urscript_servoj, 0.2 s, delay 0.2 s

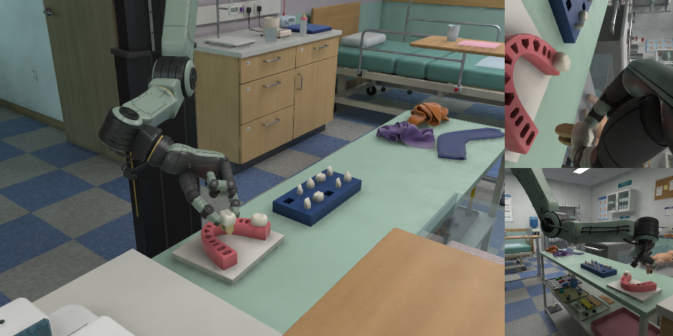R joints 55 23 70 60 -95 -148, 564 -329 130, 74 -7 -67, 13 99 5, 12, tips 19 34 148, 21 78 150, 8 53 76, -13 51 67. Torso joints 755. Camera 1185 -882 605, -64 65 -41, 71 70 0
servoj([0.9529, 0.4037, 1.2246, 1.0426, -1.6532, -2.5866])
rq_move(229)
set_thumb([0.019, 0.034, 0.148])
set_index([0.021, 0.078, 0.150])
set_middle([0.008, 0.053, 0.076])
set_ring([-0.013, 0.051, 0.067])
set_torso([0.755])

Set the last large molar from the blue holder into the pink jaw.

servoj([0.9687, 0.4355, 1.1347, 1.0469, -1.6562, -2.6730])
rq_move(255)
set_thumb([0.020, 0.044, 0.146])
set_index([0.022, 0.069, 0.147])
